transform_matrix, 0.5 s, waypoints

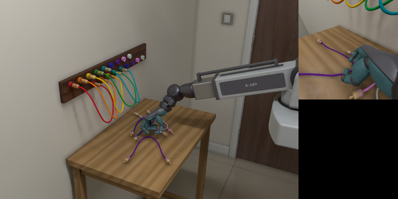R 637 138 28, -20 45 -87, 96 28 -8, 8, tips 17 28 104, 18 67 105, 6 36 87, -8 31 78, -18 32 70. Base. Camera 149 1295 784, 36 -83 -42, -91 -40 1
matrix: -0.210 0.957 -0.203 0.637 0.847 0.281 0.450 0.138 0.488 -0.077 -0.870 0.028; gripper: 0.008; thumb: 0.017 0.028 0.104; index: 0.018 0.067 0.105; middle: 0.006 0.036 0.087; ring: -0.008 0.031 0.078; little: -0.018 0.032 0.070
base: 0.000 0.000 0.000

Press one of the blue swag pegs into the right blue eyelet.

matrix: -0.209 0.957 -0.200 0.736 0.845 0.280 0.455 0.134 0.492 -0.074 -0.868 0.019; gripper: 0.009; index: 0.018 0.068 0.105; middle: 0.006 0.036 0.086; little: -0.017 0.033 0.071
base: 0.000 0.001 0.000
